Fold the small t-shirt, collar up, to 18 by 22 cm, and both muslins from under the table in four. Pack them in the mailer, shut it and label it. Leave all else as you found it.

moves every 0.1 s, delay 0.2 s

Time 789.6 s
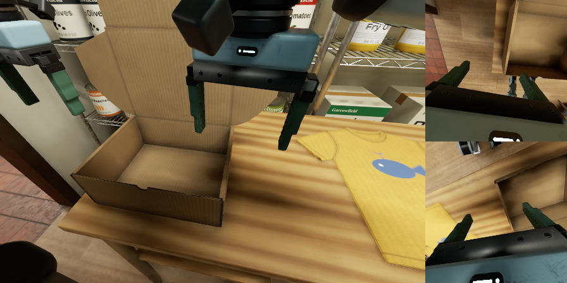C541 R508540299500600500405500531110e575506266 L424539320500600500595500469110e371501267 E518541

hold
E490500
E466501
E432502
E400503
E379504
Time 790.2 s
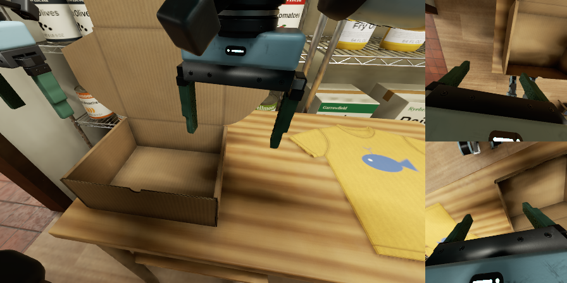C541 R501540300500600500402500520110e570506274 L415539311500600500598500480110e367501252 E512541

E373504
E385504
E413503
hold
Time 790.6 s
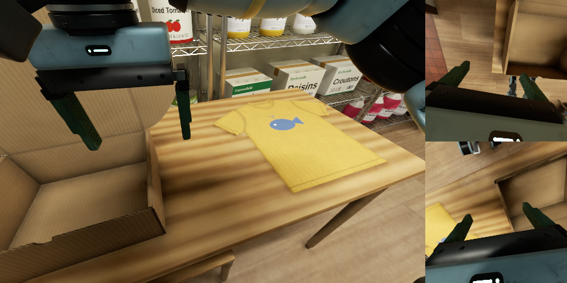C542 R466539292500600500405500469110e539506304 L386538260500600500595500531110e374500185 E482542

hold
hold
hold
hold
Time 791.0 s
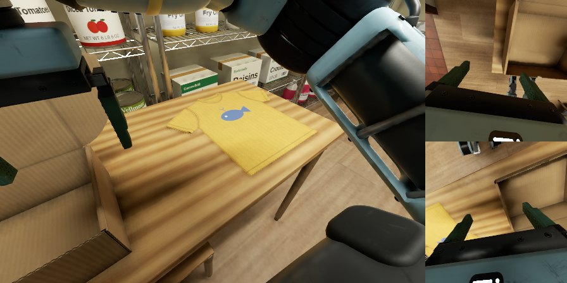C542 R456539285500600500412500453110e526505310 L383538240500600500588500547110e384500164 E472542

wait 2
E503503
E523517
E551537
E575554
E579557
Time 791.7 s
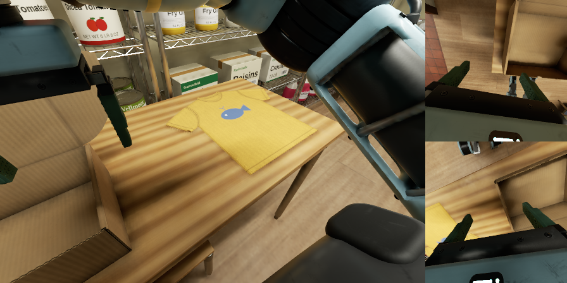C544 R459539287500600500410500457110e529505309 L383538245500600500590500543110e381500169 E475544

E560544
hold
hold
hold
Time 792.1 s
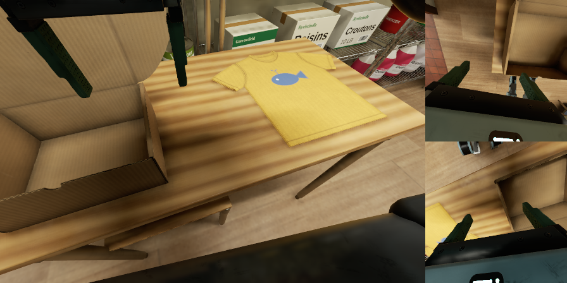C557 R477535299500600500401500485110e551501299 L392534281500600500599500515110e368496209 E492556

hold
hold
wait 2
E511488
E537463
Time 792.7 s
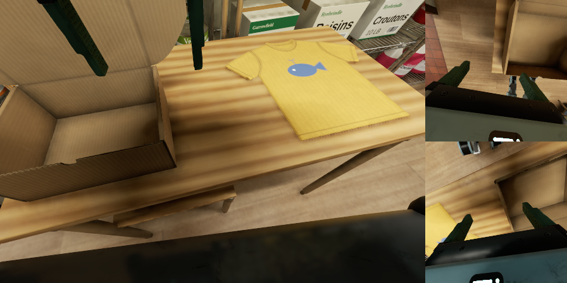C558 R479534300500600500401500488110e553501298 L394534284500600500599500512110e367496213 E493558

E571430
E603400
E622381
E624379
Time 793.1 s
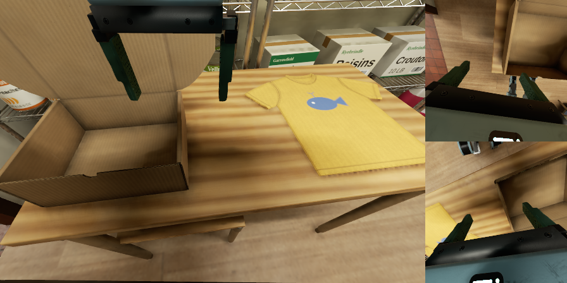C545 R495538300500600500401500512110e566505281 L408538305500600500599500488110e366500242 E507544

E608394
E576425
hold
hold
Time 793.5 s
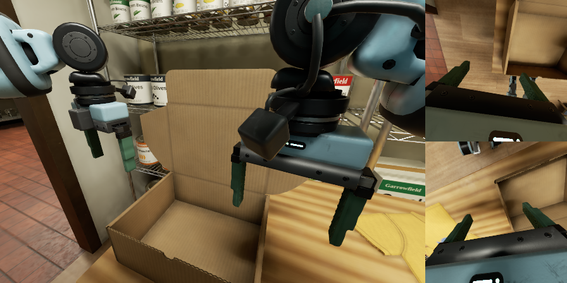C518 R527548292500600500417500556110e581514241 L453547336500600500582500443110e386509300 E534517

hold
hold
hold
hold
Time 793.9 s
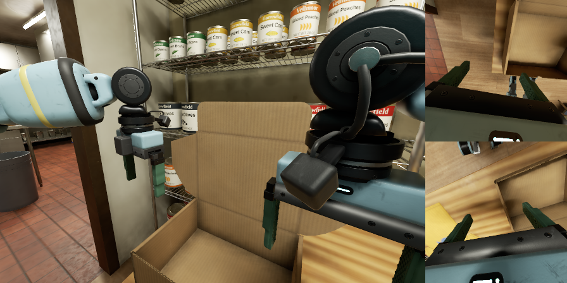C514 R531549290500600500421500561110e582515236 L459548339500600500579500438110e391510307 E538514

hold
E495501
E479503
E455506
E427510
E399514
E375517
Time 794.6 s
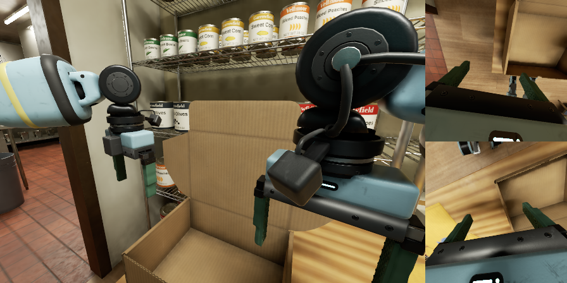C515 R524549293500600500415500553110e581515245 L448548334500600500585500447110e383510295 E532515

E354520
E339522
E329523
E325523
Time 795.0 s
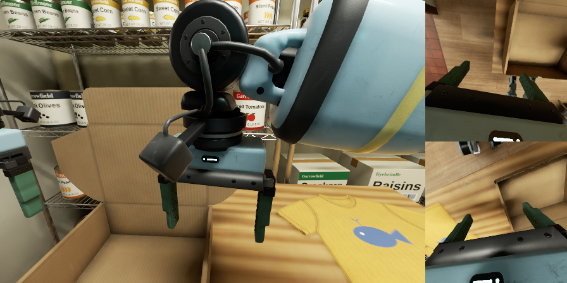C519 R488547297500600500400500502110e561514285 L401546293500600500600500498110e366508226 E501519

E327523
E336522
E350521
E370518
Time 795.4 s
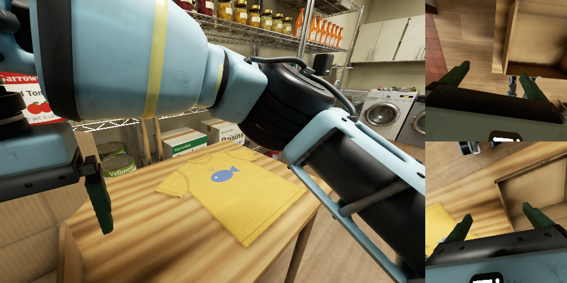C525 R445545272500600500425500433110e507511312 L384544210500600500575500566110e403506137 E458525

E394514
E423510
E453506
hold
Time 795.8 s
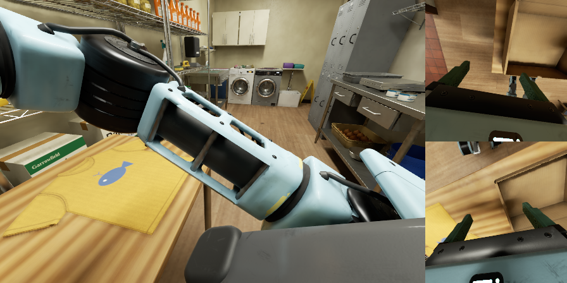C529 R430544237500600500471500404110e462510304 L411543153500600500529500596110e465505100 E427529

hold
hold
hold
hold
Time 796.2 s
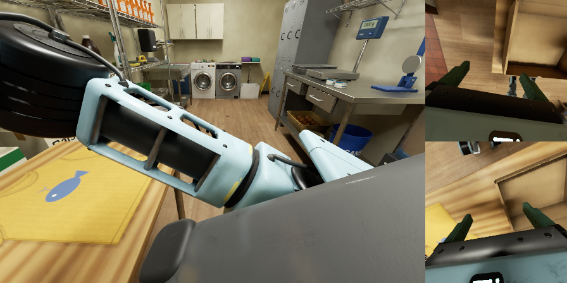C530 R430543229500600500483500401110e453510299 L421543143500600500517500598110e481504097 E420530

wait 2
E507500
E522500
E543500
E567500
E591500
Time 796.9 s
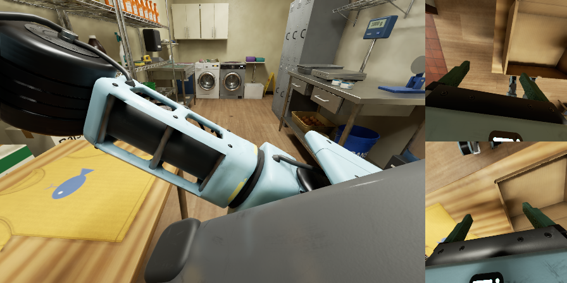C530 R430543234500600500476500403110e459510303 L415543149500600500525500597110e471504099 E424530

E614500
E634500
E651500
E665500
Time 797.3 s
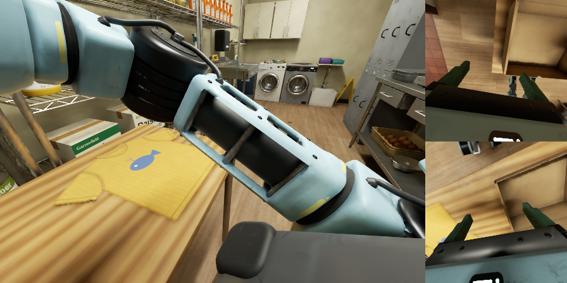C530 R439543263500600500437500423110e494510313 L388543193500600500564500577110e418504123 E450530

E675500
E682500
E685500
E685500
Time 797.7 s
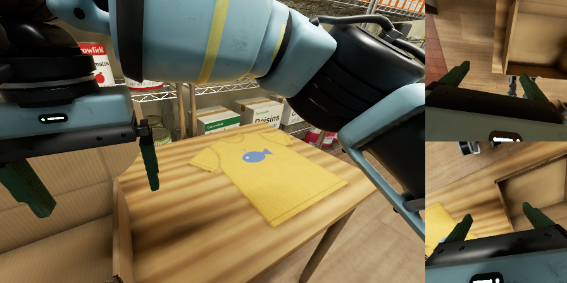C530 R477543295500600500401500485110e551510295 L392543276500600500599500515110e368504204 E492530

E680500
E671500
E659500
E643500
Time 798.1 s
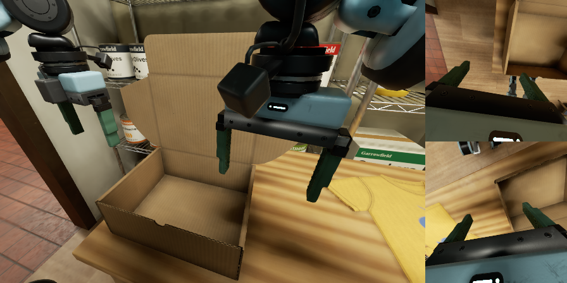C530 R529543291500600500419500559110e582510240 L456543338500600500581500441110e388504304 E536530

E624500
E603500
E580500
E554500
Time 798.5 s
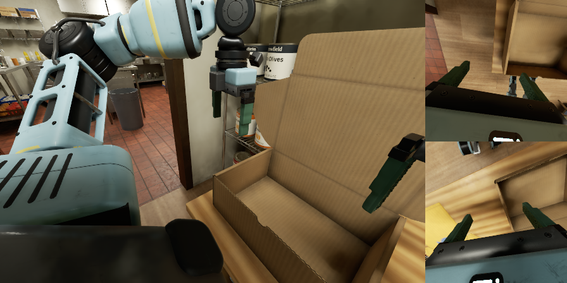C530 R558543265500600500464500593110e574510193 L521543344500600500536500407110e446504352 E569530

E530500
hold
hold
hold
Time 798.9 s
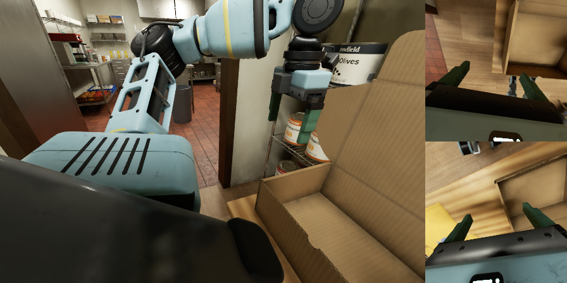C530 R563543254500600500482500598110e566510180 L542543338500600500518500402110e470504360 E580530

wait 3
R500499500 L500499500
R499494500e502503503 L499494500e498492498
R499486500e503501505 L499486500e496482496
R499479500e502496506 L499478500500500499500e496475495
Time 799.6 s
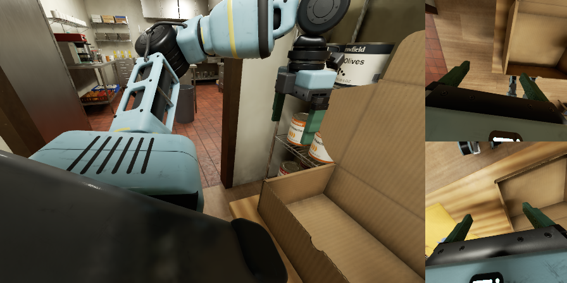C530 R564543253500600500482500598110e566511180 L542542338500600500518500402110e470504359 E580530

R500474500500500499500e500491506 L500474500e497472494
R500474500e499488505 L500475500e498473495
R500477500e498486503 L500477500e499475496
R500481500e498486502 L500480500e499477497
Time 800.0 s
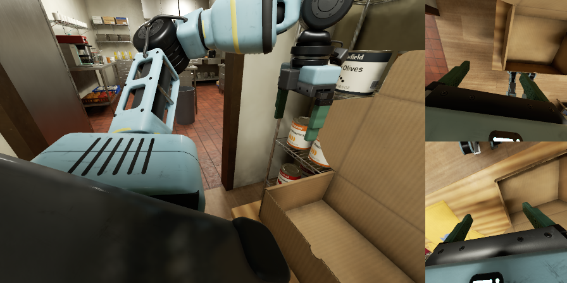C530 R566541254501600500482500598110e569516183 L545540338501600500518500402110e471501358 E580530

R501481500e498486502 L500481500e499477497
R501480500e498485502 L500480500e499477497
R500480500e498485502 L501480500e500477497
R500484500e499488502 L501484500e500479498
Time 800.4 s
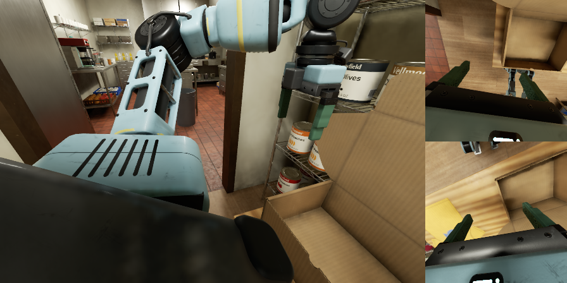C530 R568541254501600500482500598110e570518184 L547540338501600500518500402110e473500356 E580530

R501490500500500501500e501493501 L501490500500500501500e500483500
R501497500e501499501 Le501491500
L501501500
hold
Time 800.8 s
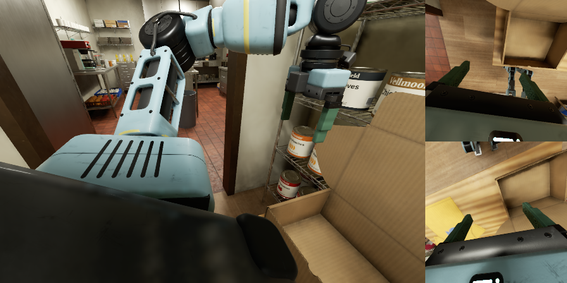C530 R570544255500600500482500598110e572522185 L549543339500600500518500402110e475500356 E580530

hold
hold
E496501
E478506
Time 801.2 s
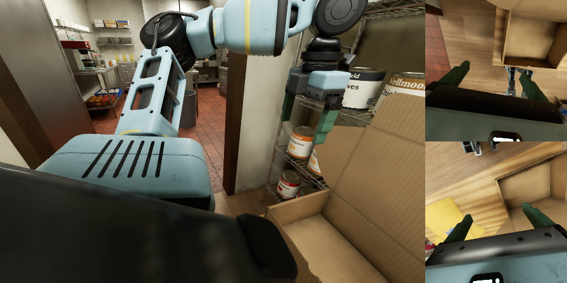C530 R570544255500600500482500598110e572522185 L549543339500600500518500402110e475500356 E580530

E450514
E416523
E386532
E363538
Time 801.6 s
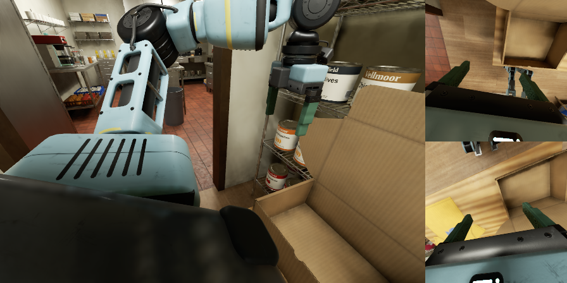C533 R565543267500600500466500594110e578521199 L530542346500600500534500406110e454499351 E570533

E351541
E349542
E359539
E379534
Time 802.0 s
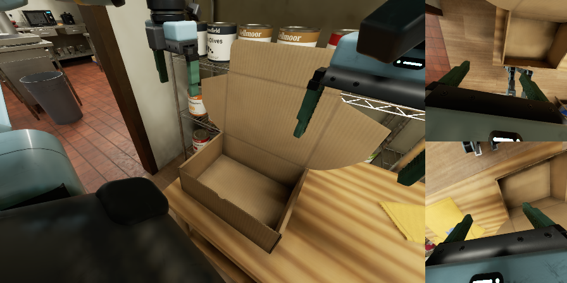C543 R532539299500600500418500558110e582518251 L458538344500600500581500442110e393496305 E536542

E408525
E444516
hold
hold
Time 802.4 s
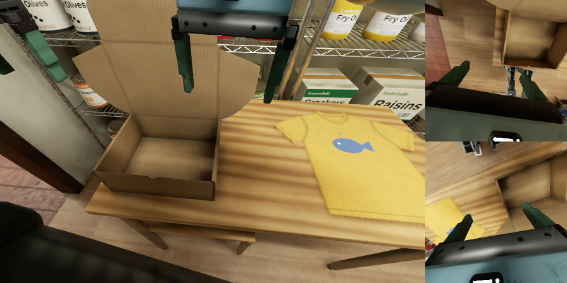C550 R500537308500600500401500517110e565515286 L413536317500600500599500483110e372494253 E510549

hold
hold
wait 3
B500498500
B501495500
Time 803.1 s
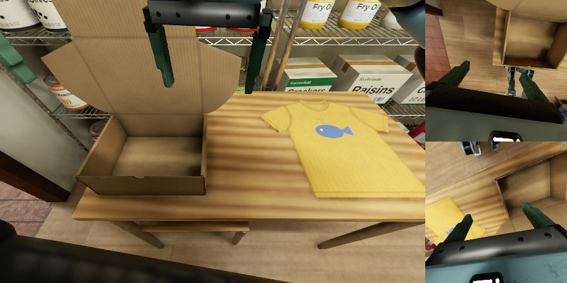C550 R497537308500600500401500513110e563515288 L411536314500600500599500486110e371494249 E508550

B501492499
B502488499
B503485499
B503481499
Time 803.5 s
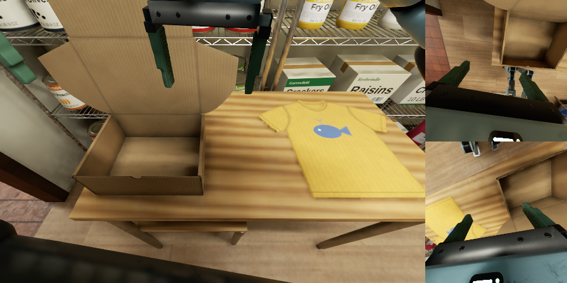C550 R497537308500600500401500513110e564515288 L411536314500600500599500486110e371494249 E508550

B503478498
B504475498
B505473498
L500500500 B505470498
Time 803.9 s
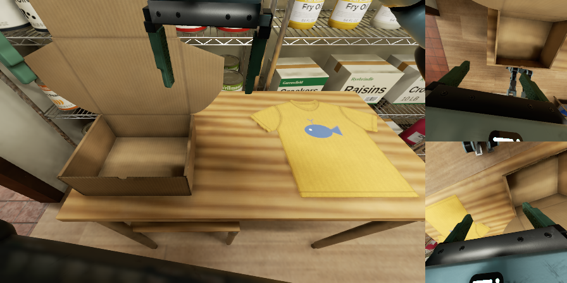C550 R497537308500600500401500513110e563515289 L411536314500600500599500486110e371494249 E508550

B505468497
B505466497
B506464497
B506462498
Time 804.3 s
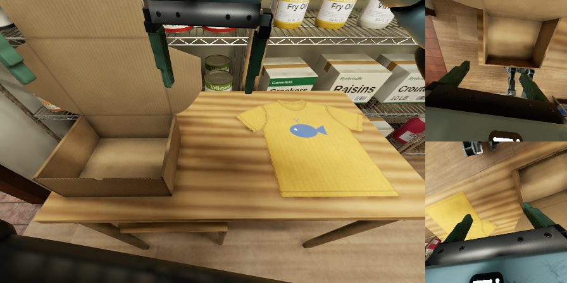C550 R497537308500600500401500513110e563515288 L410536314500600500599500486110e371494249 E508550

B506461497
B506461497
B506461497
B506461497
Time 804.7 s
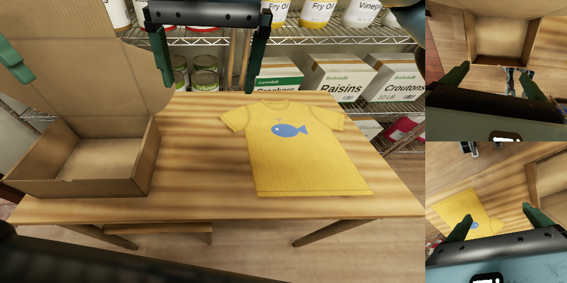C550 R497537308500600500401500513110e563515288 L410536314500600500599500486110e371494249 E508550

B506461497
B507461497
B507462497
B506464497
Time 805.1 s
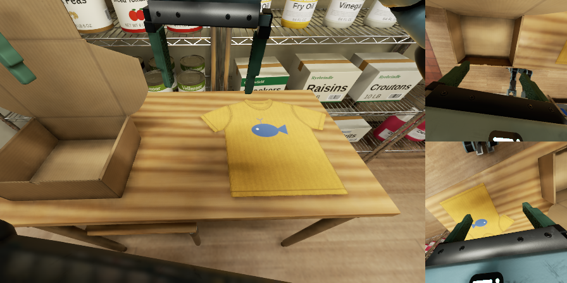C550 R497537308500600500401500513110e563515288 L410536314500600500599500486110e371494249 E508550

B505465498
B505467498
B505469498
B505472498
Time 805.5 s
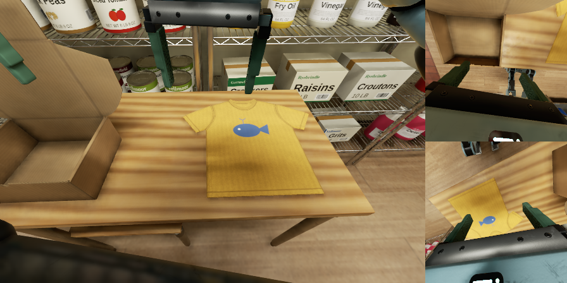C550 R497537308500600500401500513110e563515289 L410536314500600500599500486110e371494249 E508550

B504475498
B503477498
B503480498
B503484499
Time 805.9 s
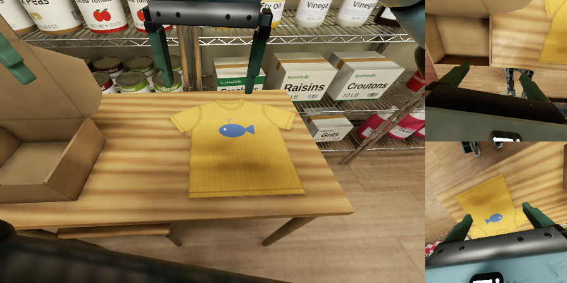C550 R497537308500600500401500513110e563515288 L410536314500600500599500487110e371494249 E508550

B502487499
B501491499
B501494500
B501498499
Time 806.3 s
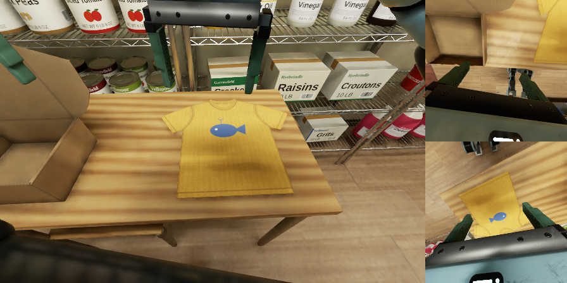C550 R497537308500600500401500513110e563515288 L410536314500600500599500487110e371494249 E508550

B507499490
B518500473
B529499456
B538498444
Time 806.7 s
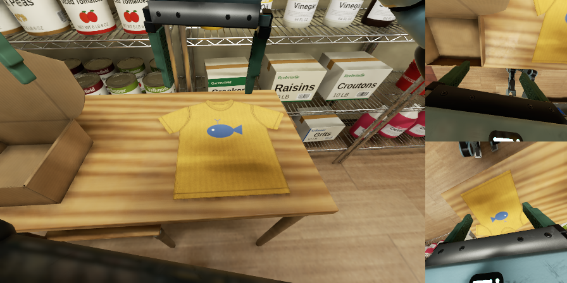C550 R497536308500600501401500513110e564515290 L411536314500600501599500486110e371494250 E508550

B542497438
B540497439
B534498448
B525499462
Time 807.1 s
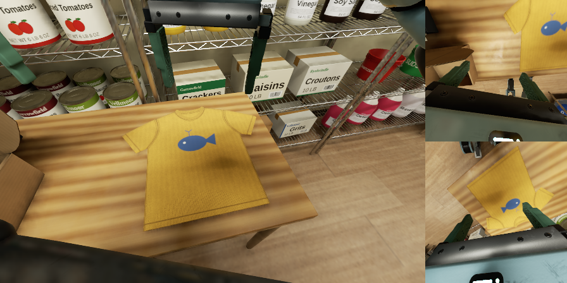C551 R497537308500600500401500513110e563515288 L410536314500600500599500486110e371493248 E508550

B512500481
hold
hold
hold
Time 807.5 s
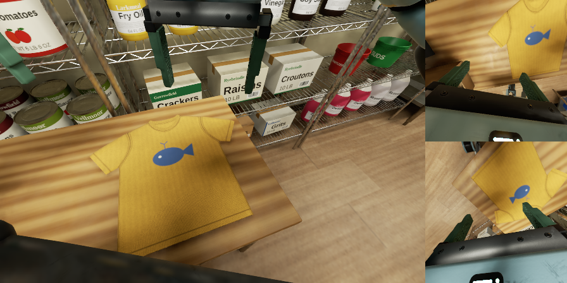C551 R497537308500600500401500513110e563515288 L410536314500600499599500487110e371493248 E508550

hold
hold
hold
hold
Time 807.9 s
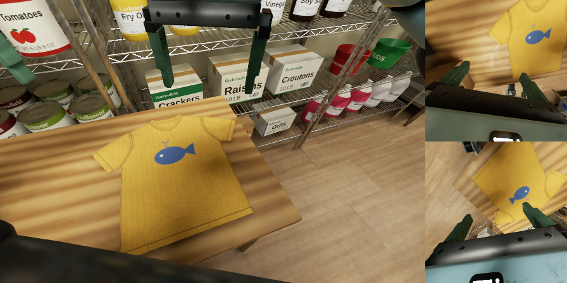C550 R497537308500600500401500513110e563515288 L410536314500600500599500486110e371494248 E508550

hold
R500501501 L500498500
Re501499500 L500495500e500495499
R500501500e502497500 L500492500e500491499
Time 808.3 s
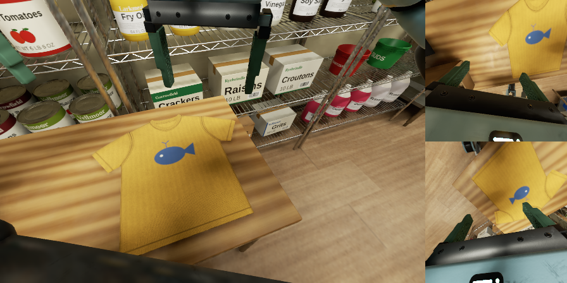C550 R497537308500600500401500513110e563515288 L410536314500600500599500487110e371494249 E508550

Re503495500 L500490500e501488499
Re503495500 L500488500e501487498
Re503494500 L500485500e501484498
R500501500e504493500 L500483500501500500500e501481498
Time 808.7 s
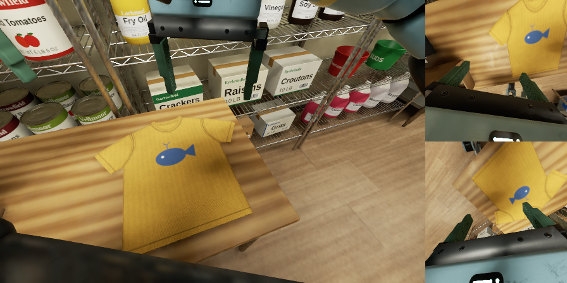C550 R497541309500600500401500513110e564518290 L411536315500600500599500486110e371493250 E508550

Re504491499 L500481500e501479497
Re504490498 L500480499e502478498
Re504490498 L500479499e502477498
R500501501e504490497 L500478500e502476498
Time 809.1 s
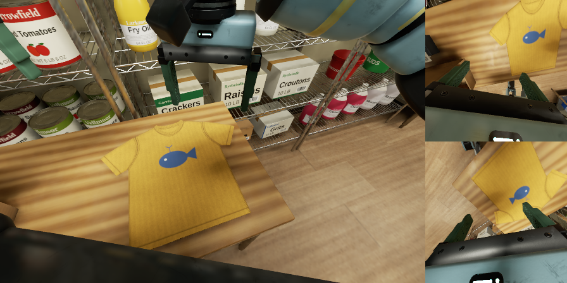C550 R497550312500600500401500513110e566523292 L411536318500600501599500486110e372493251 E508550

Re504488496 L500477500e503474497
Re503488495 L500477500e503474497
Re503488494 L500478499e503474496
Re502487493 L500479499e503474496
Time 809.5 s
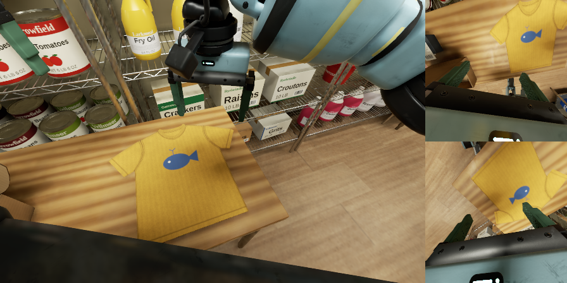C550 R498561317500600500401500513110e568528295 L412536322500600501599500486110e374493255 E508550

Re501486492 L499480500e503474496
Re500485490 L499482500e503475496
R500500500e500485489 L500484500e503475497
Re499487489 L500486501e504479497
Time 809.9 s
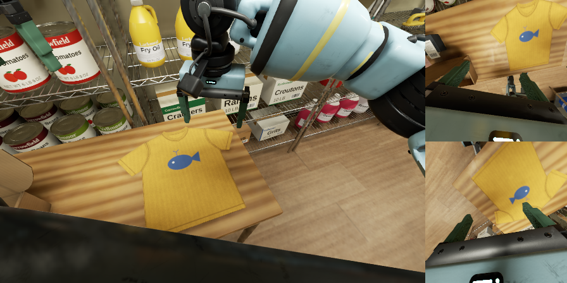C550 R499572324500600500401500513110e570533299 L412538329500600501599500486110e377492260 E508550

R500500500e499490491 L500489501e504483498
R500501500e499493493 L500493501e504488499
R500498500e499493494 L500493501e503492499
R500497500e499495496 L500496501500500500500e502495501
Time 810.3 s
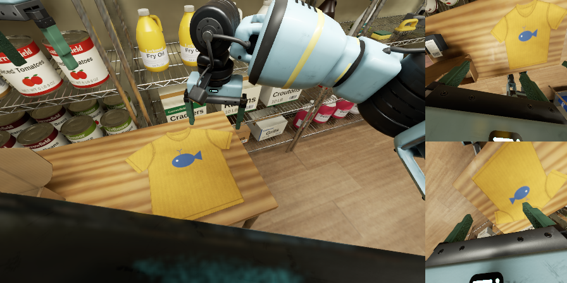C550 R500579331500600500401500513110e570536302 L413541337500600501599500486110e380492267 E508550

L500499501e501499502
R500499500 L500500501500500500500
hold
hold
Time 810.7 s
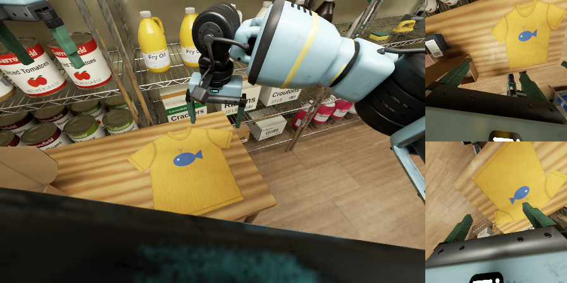C550 R500581333500600500401500513110e570536303 L414542339500600500599500486110e380493270 E508550

hold
hold
hold
L498499499500499500500
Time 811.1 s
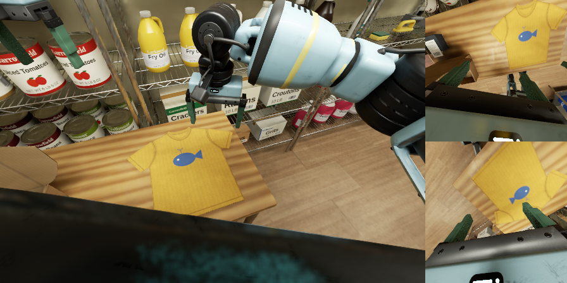C550 R500580333500600500401500513110e570536303 L414542339500600500599500486110e380493270 E508550

L496498498500498500500
L493497497501497499500
L491497497502496499500
L489497496502496499500e494500490
L487497495502495499500e494500488
